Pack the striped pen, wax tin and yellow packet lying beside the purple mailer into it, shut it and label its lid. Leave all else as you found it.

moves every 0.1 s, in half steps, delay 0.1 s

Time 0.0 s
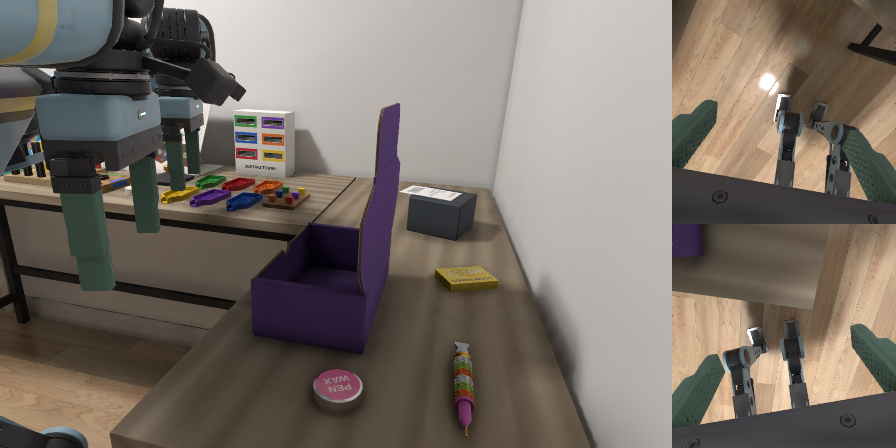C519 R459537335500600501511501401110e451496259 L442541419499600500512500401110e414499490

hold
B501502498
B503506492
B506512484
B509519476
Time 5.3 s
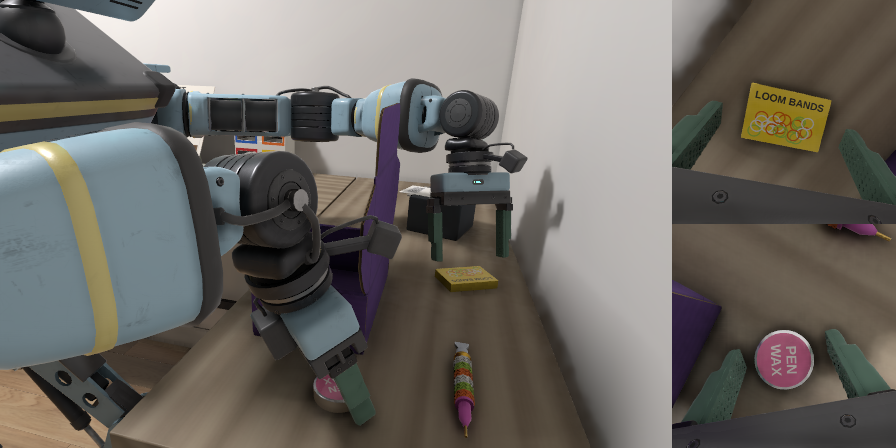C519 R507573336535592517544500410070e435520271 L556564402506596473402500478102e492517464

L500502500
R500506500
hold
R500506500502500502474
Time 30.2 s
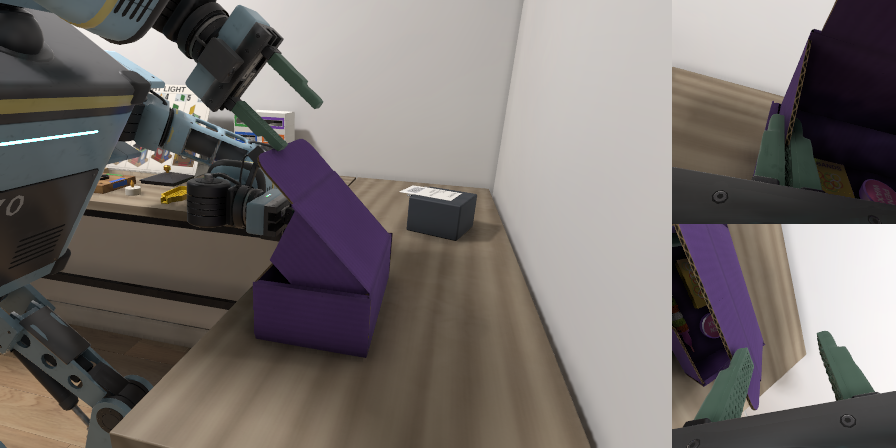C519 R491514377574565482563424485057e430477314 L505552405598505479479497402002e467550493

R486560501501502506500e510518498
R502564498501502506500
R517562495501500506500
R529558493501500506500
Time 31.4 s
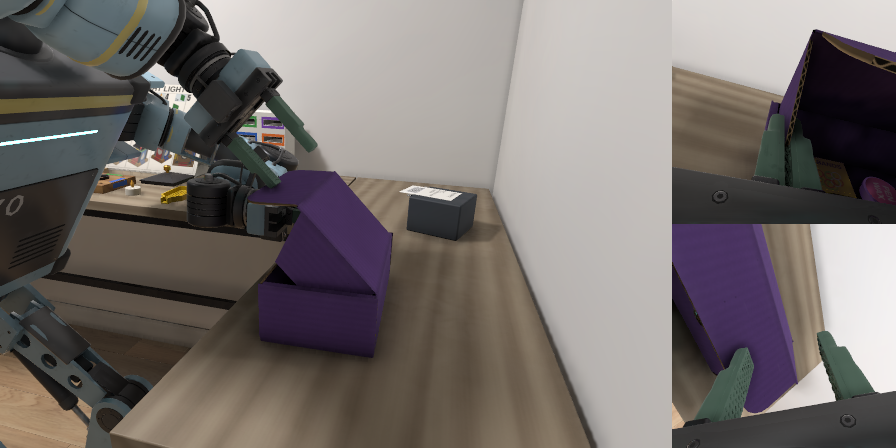C519 R491525377570570483568428483057e433483312 L505552405598506480480497402002e467550492

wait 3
R502502500
hold
hold
L498500500498500500540
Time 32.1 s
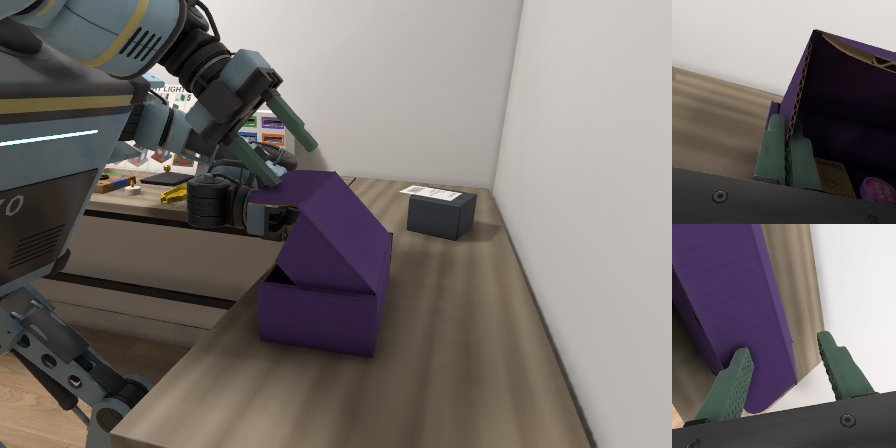C519 R491525377570570483568428483057e433483312 L505552405598506480480497402002e467550492

L498500500498500500540
L500500500498502500540
L502500500500502500540
L500500500500500500540
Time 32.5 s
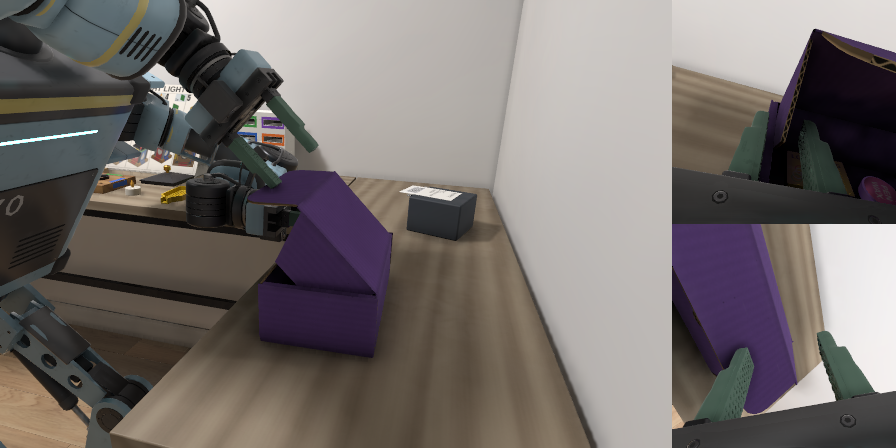C519 R491525377570570483568428483057e433483312 L505552405598506479479496402035e467550492

L500500500500500500540
L500500500500500500540
hold
hold
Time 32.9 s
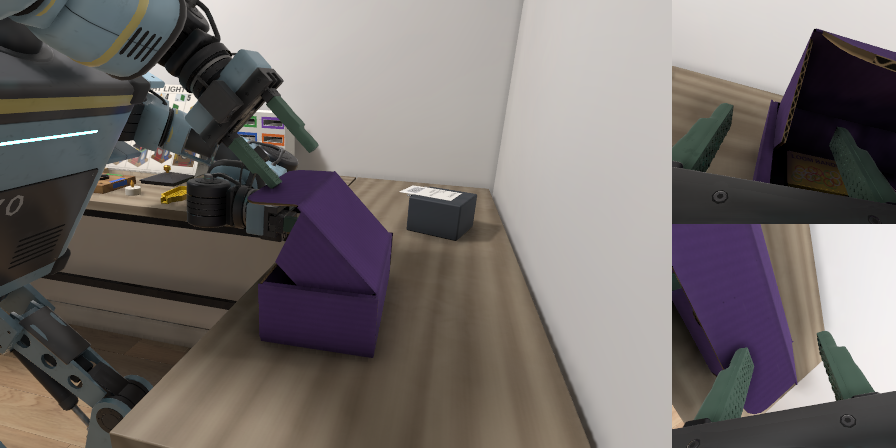C519 R491525377570570483568428483057e433483312 L505552406598506479479497402092e467550493

hold
hold
L486498503502500510500
L464496505505500528500
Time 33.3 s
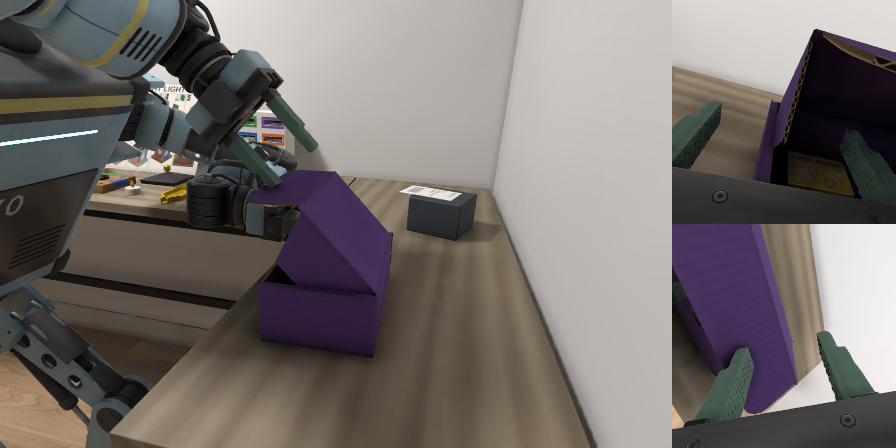C519 R491525377570570483568428483057e433483312 L504552406598507479479497402103e467550493

L450492517507500539500e507484495
L451490533508500545500e505478507
L471492552510500541500e498472533
R502502500 L498496567508500533500e485470564
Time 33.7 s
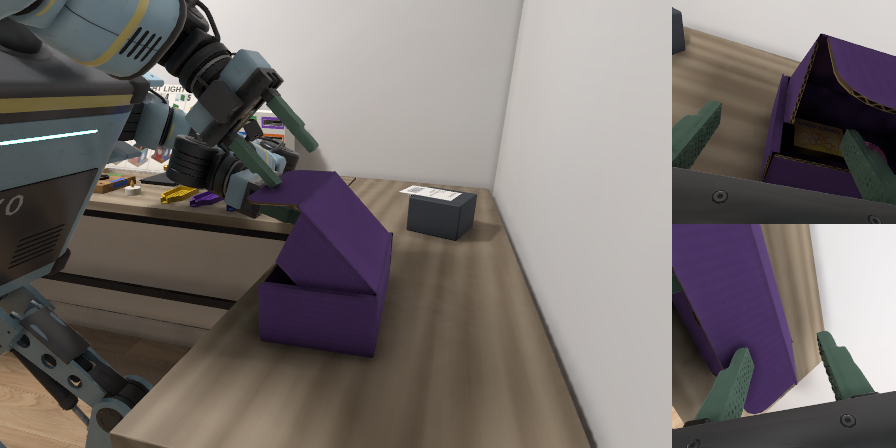C519 R491525377570570483568428483057e433483312 L495550411591535480480496402103e468547493

L514500577507498527500e476466582
L516502576504498524500
L513496559507504517500
L512490534509512506500
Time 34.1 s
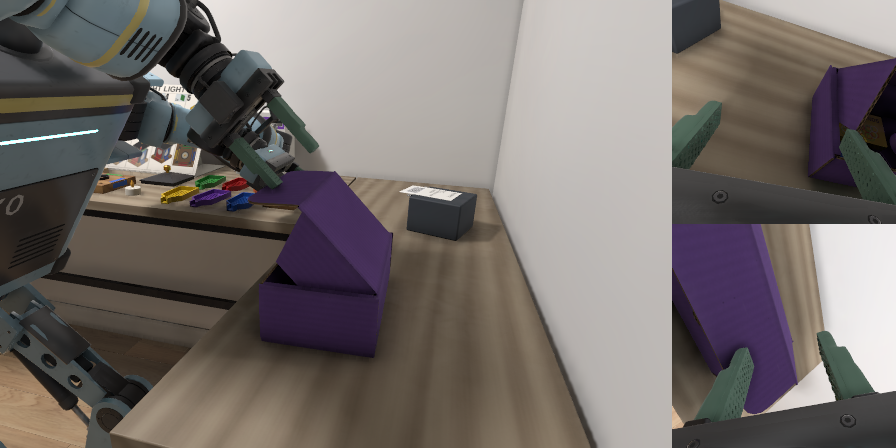C519 R491525377570570483568428483057e433483312 L497549426583553482481497402103e463540508

L512488508518524499500
L511492492528538495500
L510494486533546492500
L508496488533548492500
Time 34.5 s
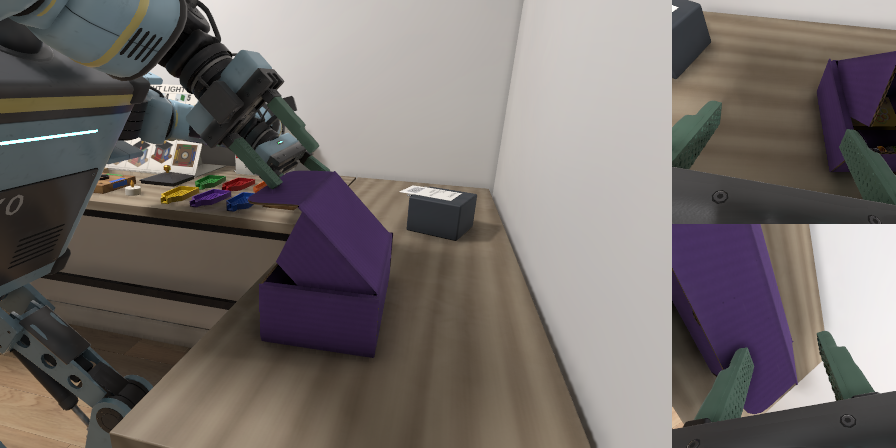C519 R491525377570570483568428483057e433483312 L499547428579555473460513409104e459535517

L506496489533550492500
L506496489533550492500
L506496489533548492500
L510496486533548492500e498472509
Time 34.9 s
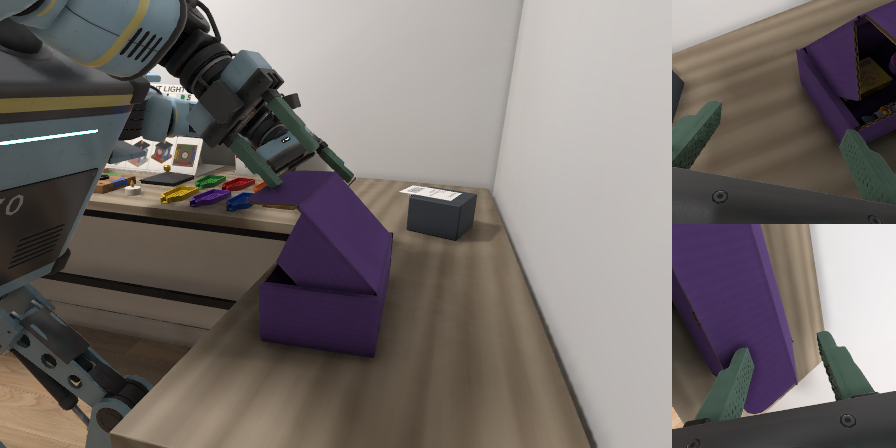C519 R491525377570570483568428483057e433483312 L500546425570559459432536435103e455530522

L513496483533550492500
L517496481533550492500
L522494476531552490500
L528492473531552490500
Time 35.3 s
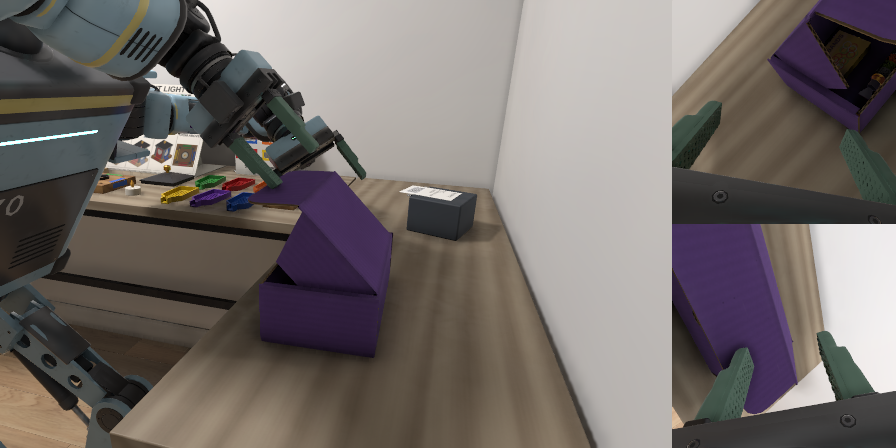C519 R491525377570570483568428483057e433483312 L503546421557566451418551474104e456525523

L533492470529552491500
L538492465529552491500
L546490461526552489500
L551488458524554489500
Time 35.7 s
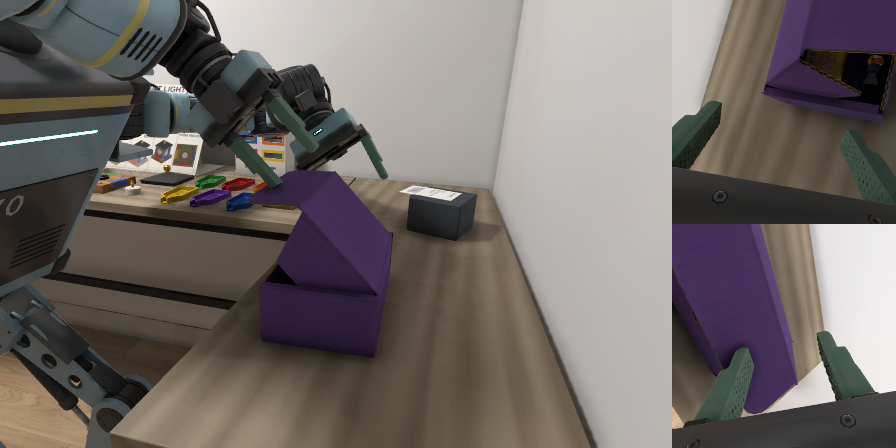C519 R491525377570570483568428483057e433483312 L511544414542573446420558518104e462522516

L557488455525554491500
L560488450525554491500e542476417
L555494447524554489500
L551498446524556489500
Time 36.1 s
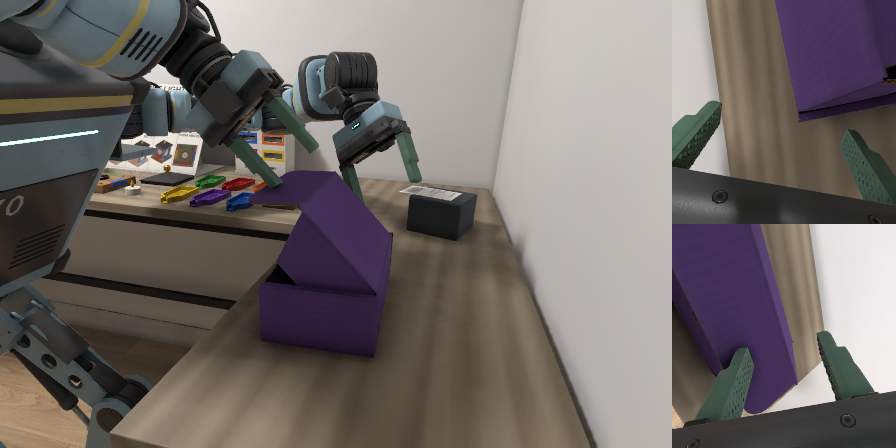C519 R491525377570570483568428483057e433483312 L522541405526580446436556552104e471518500

L544508443525554491500
L536516443523554494500
L519530440523554494500
L503544436523554494500
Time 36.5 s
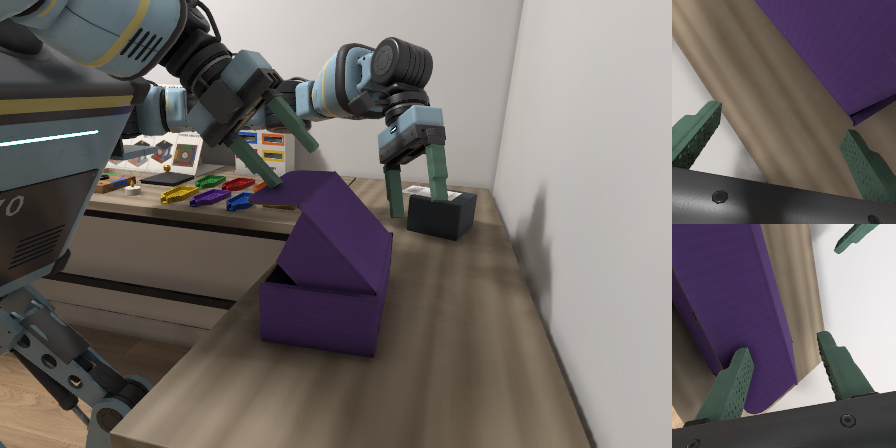C519 R491525377570570483568428483057e433483312 L532543392508589454472546584103e477514476

L490554435525554493500
L482558434526554495500
L480552449520544496500
L484546468513528496500
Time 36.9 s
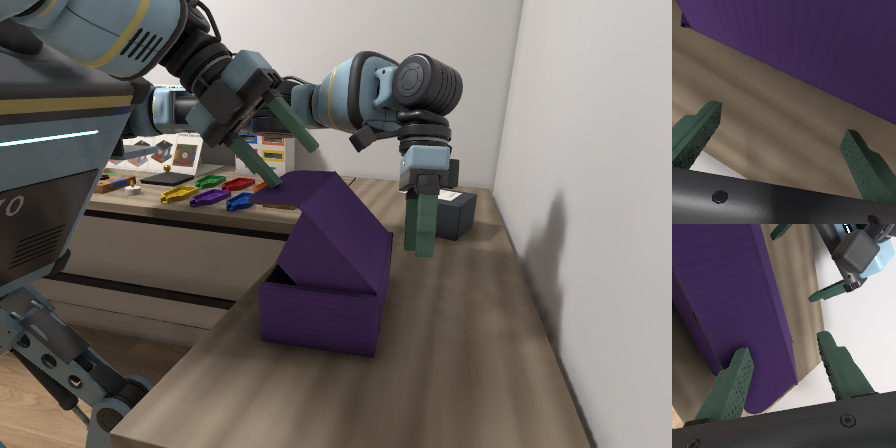C519 R491525377570570483568428483057e433483312 L530553379497595468506532595103e476513449

R500500500 L492532489508514497500
L497514496
hold
hold
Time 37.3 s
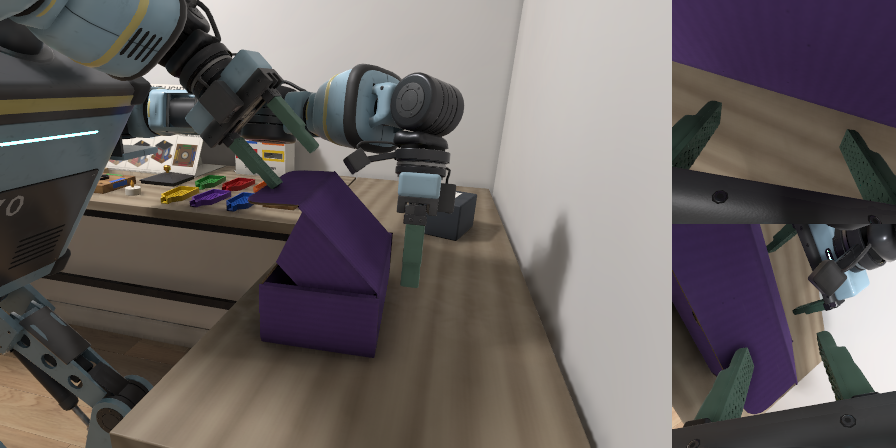C519 R491525377570570483568428483057e433483312 L527560375495597475520525595103e474515440

L498500500
L489504504
R502504500500500502500e498494500 L479506506e511504541
R505518495502496510500 L475508507
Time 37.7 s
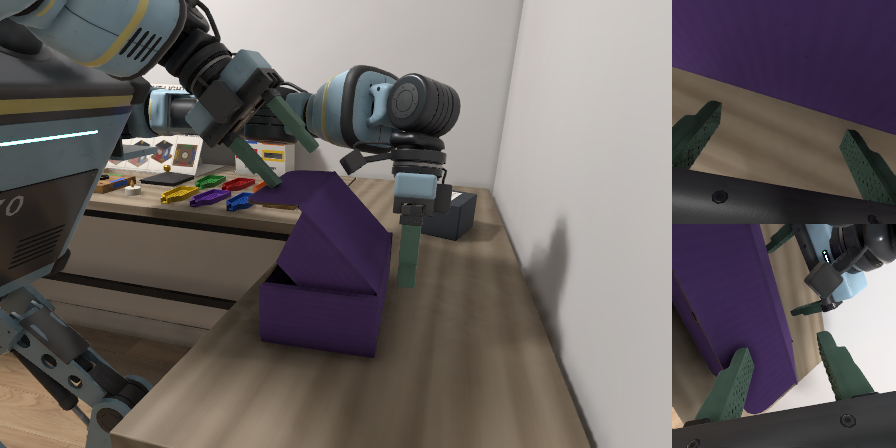C519 R491525377570570483568428483057e433483312 L525560375495597475520525595103e474516442

R508532490503494516500 L477506506
R510548490504496522500 L484508503
R511552496504498522500
R514552497504500522500
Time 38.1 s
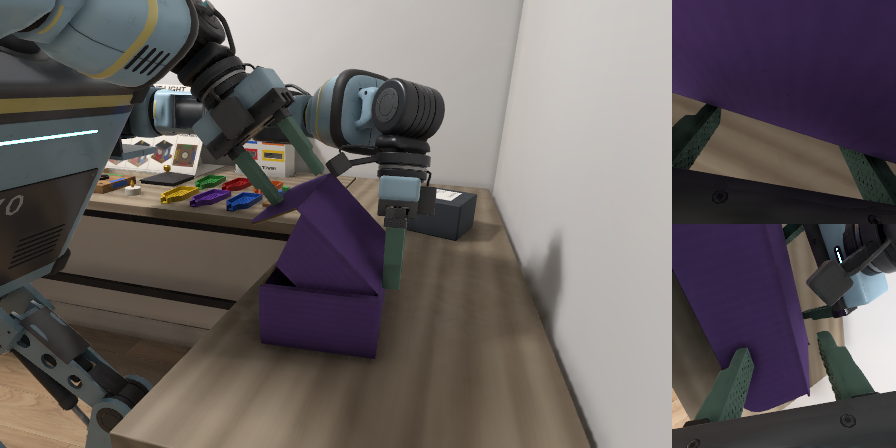C519 R493533375560579487577438483057e433486310 L522562376495597475519526595104e476517450

R514546499503500518500 L498500500
R510528500502500510500
R504512499
R502504500500500500500
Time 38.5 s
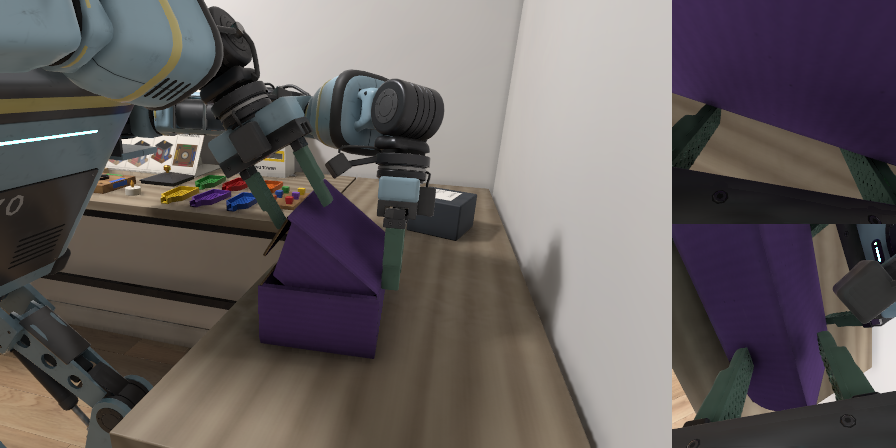C519 R495540375552585489583447482057e436492311 L522562376495597475519526595104e476517450

hold
R502502500500500498483
R500508500
R498514500
R500518500500500500500
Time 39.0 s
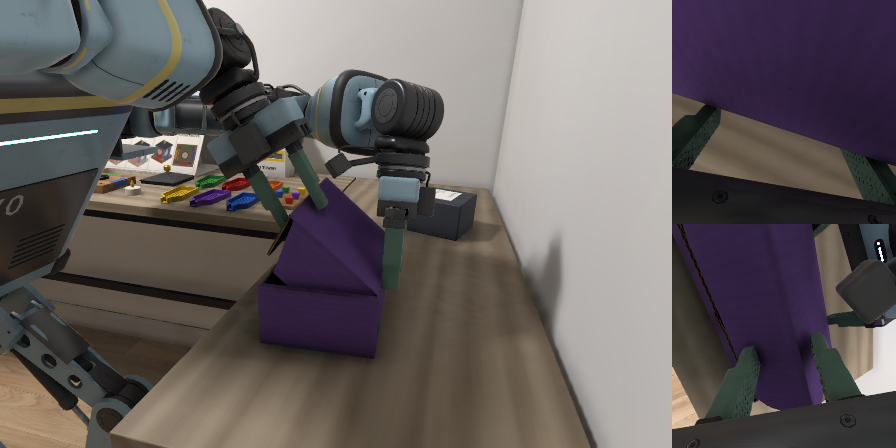C519 R494540375552585489583447482042e436492311 L521562376495597475519526595104e476517450

R504520499
R510522498
R513520496e502504502
R508518497
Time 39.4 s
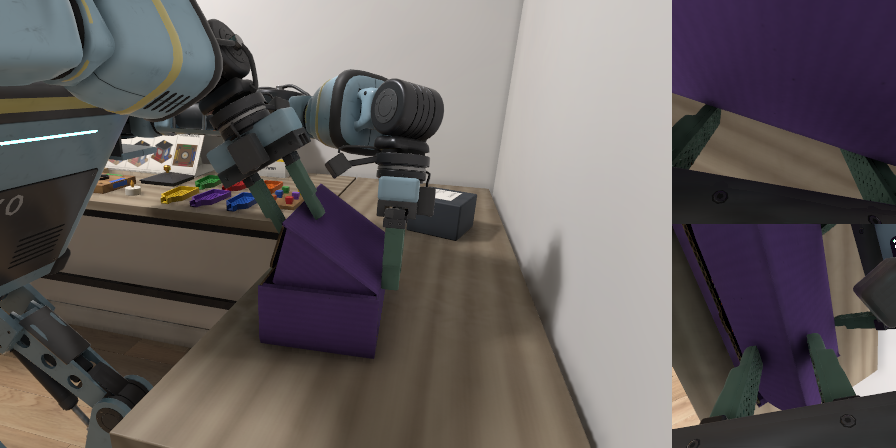C519 R494544375551585489583448483040e436494310 L521562376495597475519526595104e476517450

R498518500
R492522501
R490524502
R494518501
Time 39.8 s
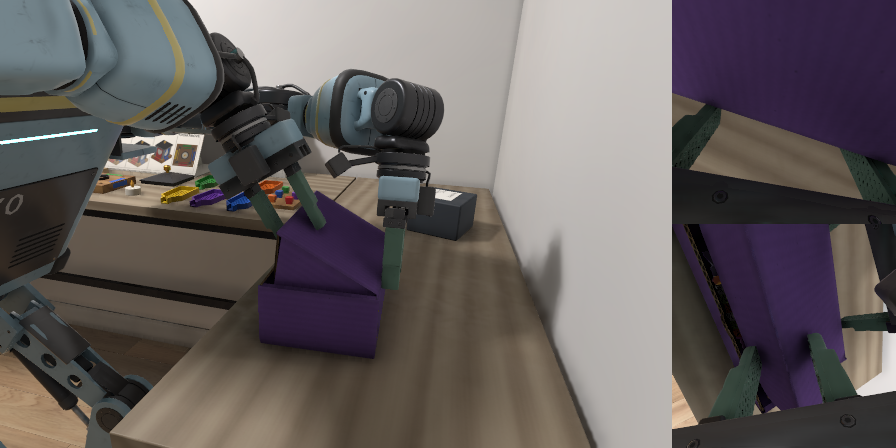C519 R494547375552585489583447483042e436494310 L522562376495597475519526595103e476517450

R498510500
hold
hold
R486514503503500514508 L517480491498502500460
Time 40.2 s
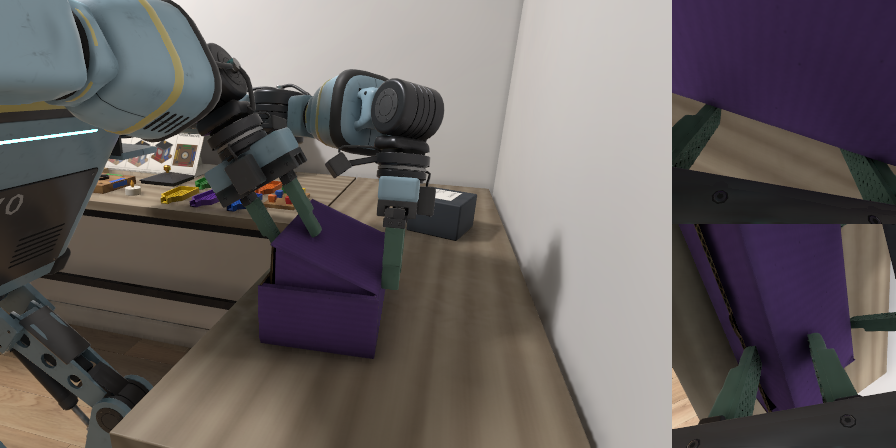C519 R493549376552585489583447483042e437495310 L521562376495597475519526595103e476517450

R472524505504500524500 L535464490498500500460
R476532504506500519500 L532472521495494497460
R488536502502500512500 L521494559491488496460
R499534504 L523500591484482493462
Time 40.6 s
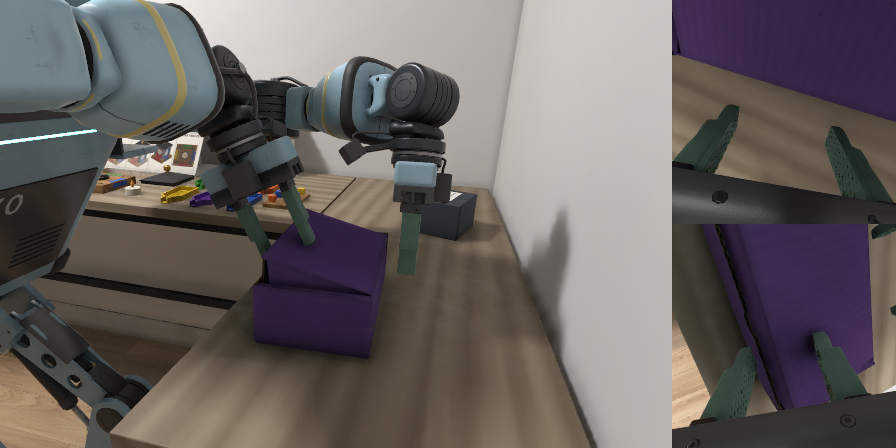C519 R489553376542590492588457481050e437498310 L526557376496596473518527595068e475514446

R501528504501500504500 L525500601482478491500e510520643
R500520500 L521498606480476491500e496518645
L517498605478474492500
R498492498e498490500 L516498609474472491500
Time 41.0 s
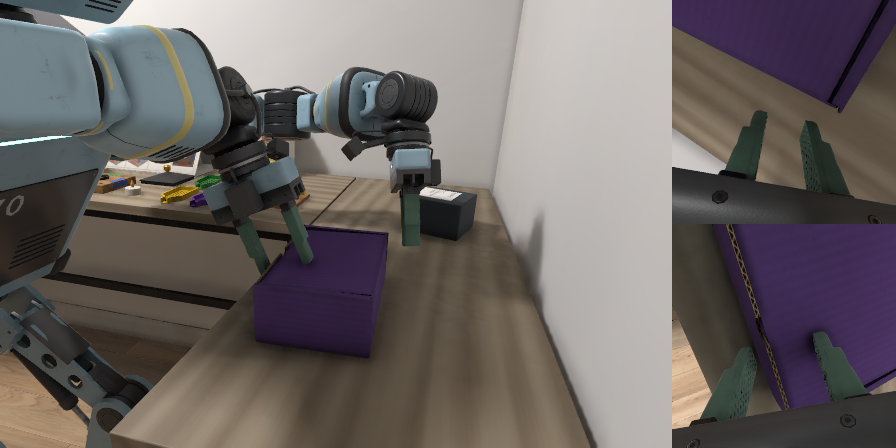C519 R489558376540591492589459481051e438501310 L531557397507592462506538592030e477518476

R496472499e494474499 L512496610472470489500
R491450494e488468492 L503492607470468489500
R483438487 L495492607468466490500
R483442483 L493490609467466488500
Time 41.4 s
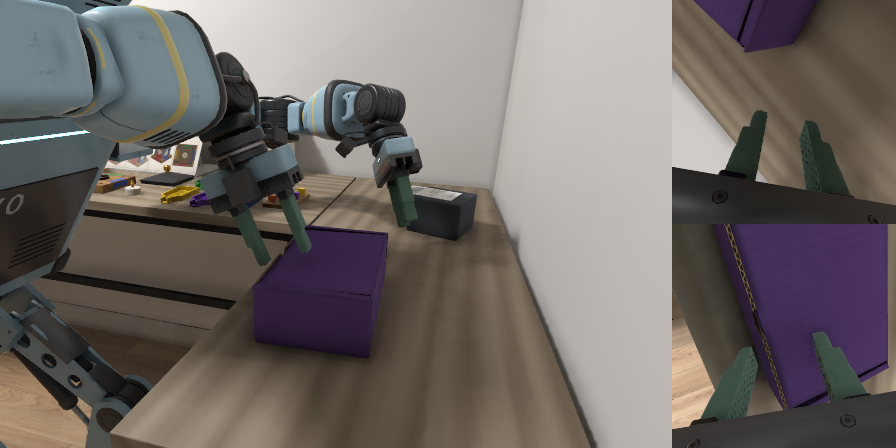C519 R488553376539592492590460481050e437497309 L533556421524581447489557582030e468524505

R485456484 L495490609465466488500
R492476491 L498492610465464488500
R497490496 L500494612465464488500
L504494613467464486500
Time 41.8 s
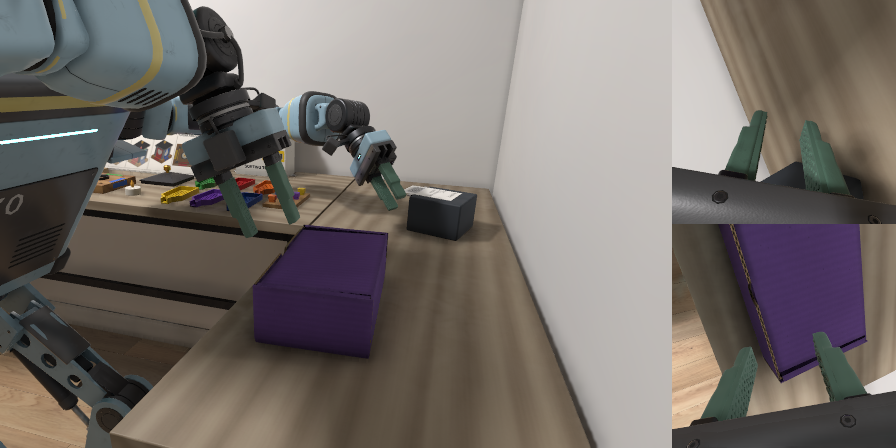C519 R485543373539592492590460481050e434493306 L532554444546563438476576560030e449527529

L508494612469464485500
L511494614471464485500
L513496614473464485500
L516498587477472488500
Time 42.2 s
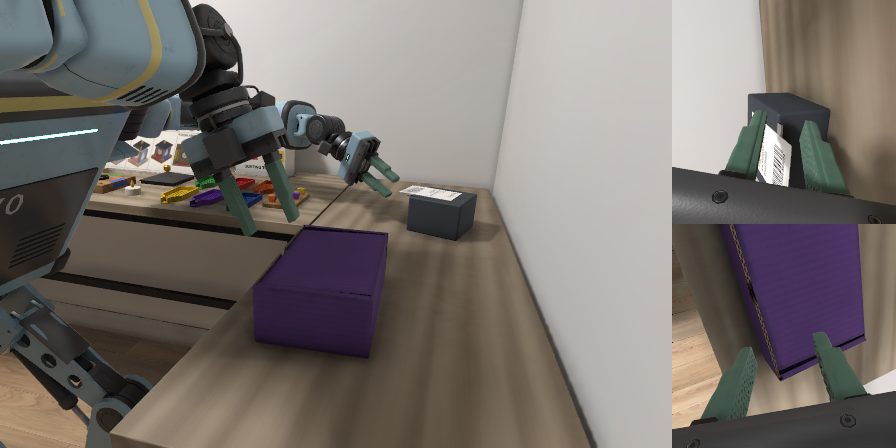C519 R485543373539592492590460481050e434493306 L533552469569543441472590533030e430523542

L522498551484482493500
L520500523491490498500
L512500508498496498500
hold
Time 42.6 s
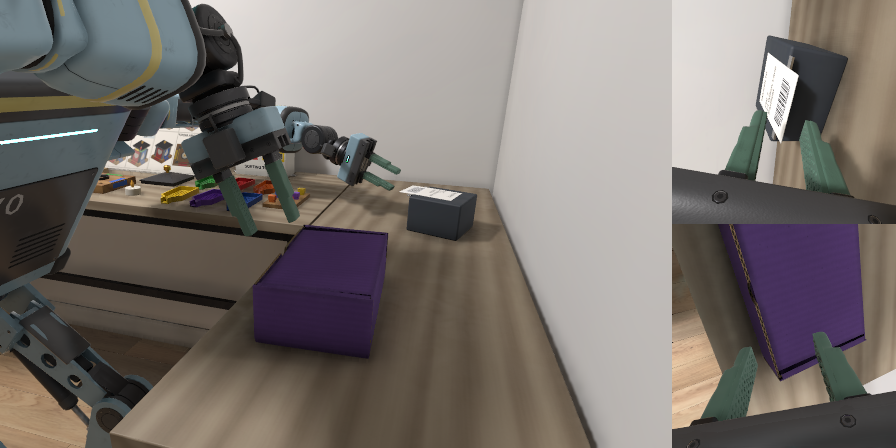C519 R485543373539592492590460481050e434493306 L537552482580531448474595517030e425521544

hold
hold
L500500500
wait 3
L510514490
L519524480500498500500
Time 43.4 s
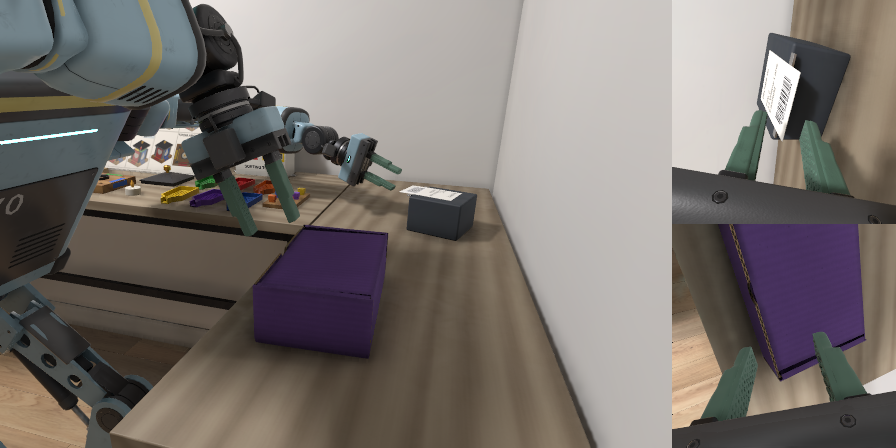C519 R485543373539592492590460481050e434493306 L537552482580531448474595517030e425521544

R500500500 L524522477
L525508481
L525500483e524510487
L522498486e524504487
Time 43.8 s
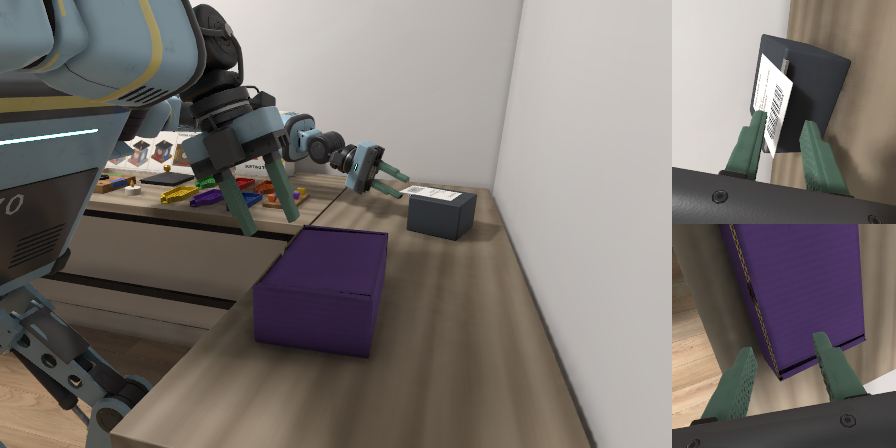C519 R485543373539592492590460481050e434493306 L542556478580531449474595516030e431525541

L515498491
hold
hold
hold
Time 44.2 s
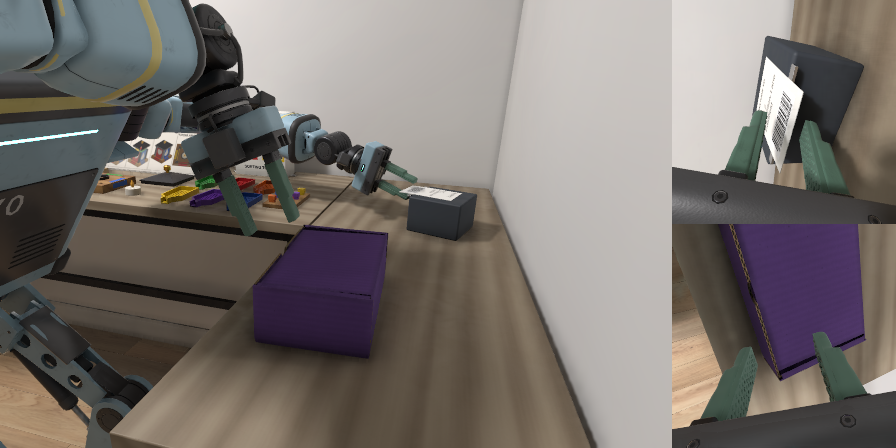C519 R485543373539592492590460481050e434493306 L545555476580531449474595517030e434526540

R500500500500500500460 L500500500500500500470
R500500500500500500460
R500500500500500498460
R500500500500500498469
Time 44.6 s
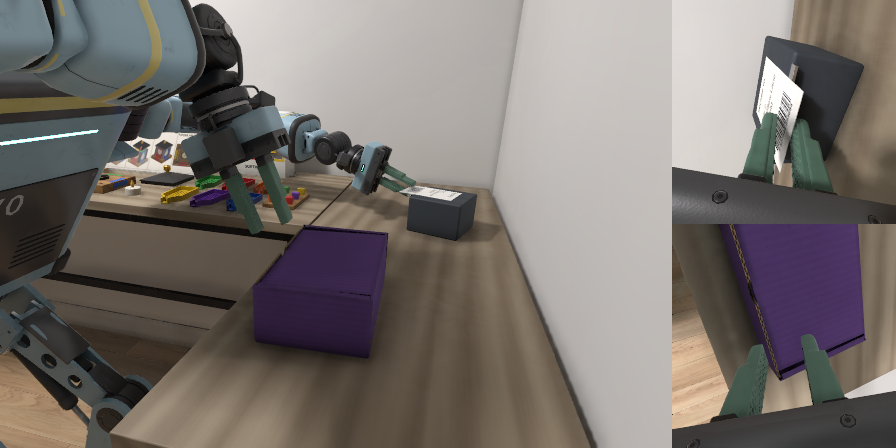C519 R485543373539592492590460481024e434493306 L545555476580531449474595517007e434526540

hold
hold
L498498502
L500472502
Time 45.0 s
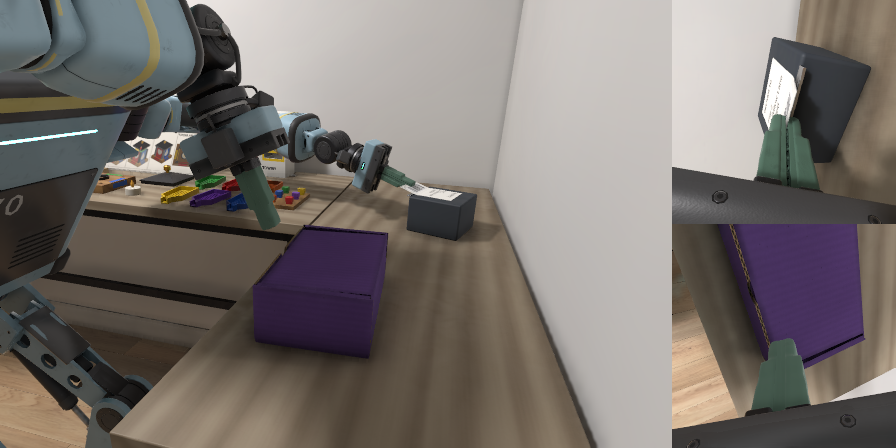C519 R484543373540591492589459481000e434493306 L546554476581529449475596515000e434526540

L505442503
L513426502
L509432492500504500500
L500452476500508500500
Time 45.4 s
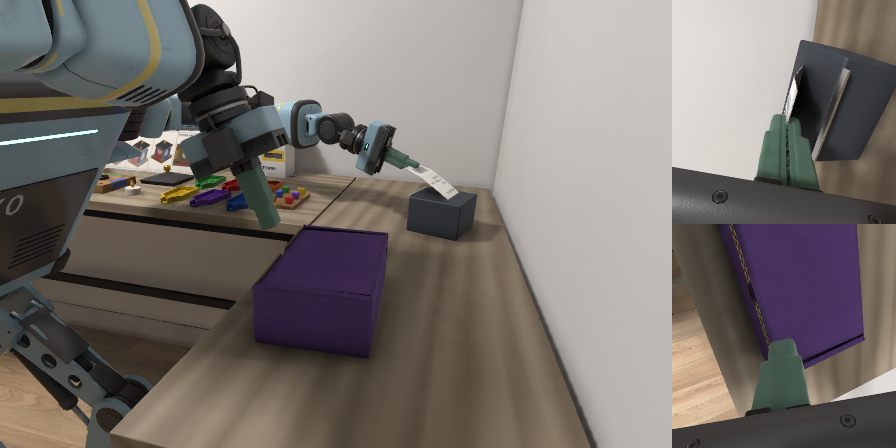C519 R484543373540591492589459481000e434493306 L547542476580531449474595517000e434524540

L483472450502516500500
L468490416504530497500
L459496396502540498500
L453500389502544498500
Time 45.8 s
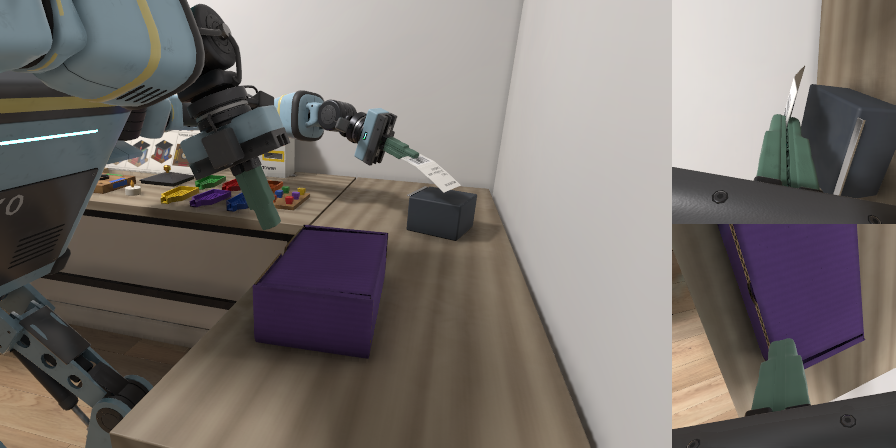C519 R485543373540591492589459481000e434493306 L543537462571531437478595522000e437524538

L449496387502544500500e532518476
L445496388502542500500e537514471
L444498392502540500500e541514466
L444502394502538502500e542518462
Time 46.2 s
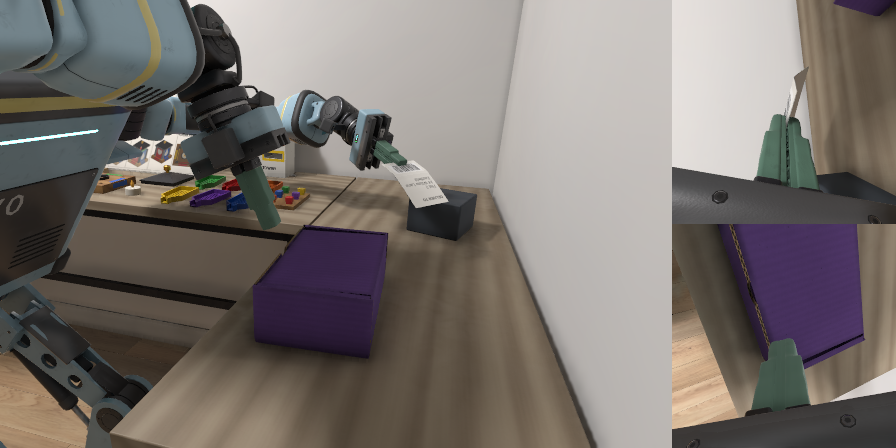C519 R485543373540591492589459481000e434493306 L531536438548532418487595529000e444528533

L442500395500538502500e543520458
L442498397500538502500e544522451
L442500397500538502500e548520442
L442502397498540502500e549522434
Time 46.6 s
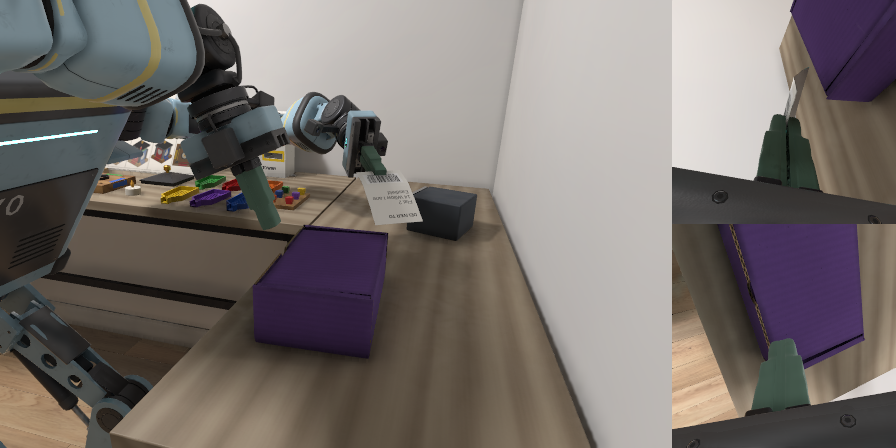C519 R485543373540591492589459481000e434493306 L519536416522533408494595532000e454532523

L442502397498544502500e549524426
L443502399498544502500e550522416
L449502410498540502500e542516419
L461506432498530500500
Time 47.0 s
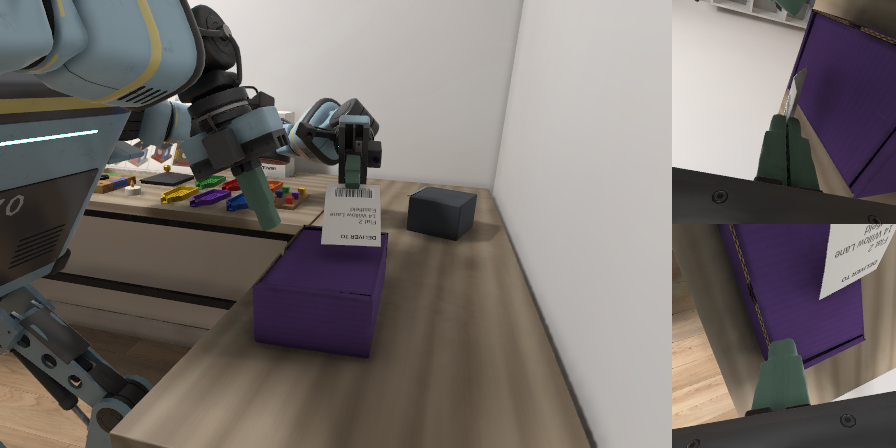C519 R485543373540591492589459481000e434493306 L508536396496532405502595532000e464537508

L476510460498518500500
hold
L498500498500502500500
hold
